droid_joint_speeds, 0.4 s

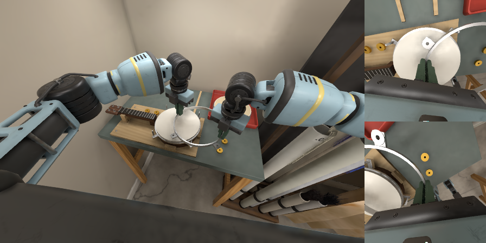R joints 109 29 -91 103 -92 88 -76, 468 -103 97, 0 0 -100, -51 -86 0, 4. L joints 106 16 -85 71 84 -92 -156, 574 80 96, -1 0 -100, -51 -86 1, 4. Torso joints 451. Base. Camera 165 11 501, 65 9 -75, 14 -99 0

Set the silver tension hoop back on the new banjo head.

[-0.01, -0.33, 0.01, -0.33, 0.00, 0.00, 0.00, 1.00, 0.00, 0.18, 0.00, -0.04, 0.00, 0.01, -0.22, 1.00, 0.002, 0.000, 0.000, 0.000]
